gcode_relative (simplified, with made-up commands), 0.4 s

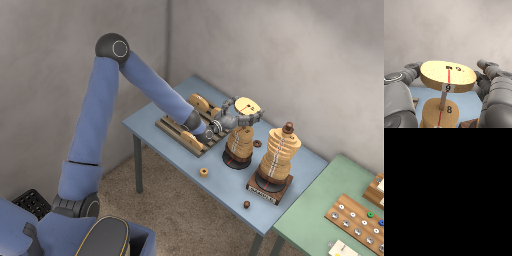R -378 -978 370, -51 -86 0, -85 51 10, 119, tips 0 -68 179, 15 77 178, -15 70 179. Base. Camera -445 397 1645, 15 -67 -73, -96 -29 7

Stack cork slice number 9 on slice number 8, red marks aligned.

G91 G1 X0.7 Y0.6 Z-19.3 A0.0 B0.0 C0.0 S104.0
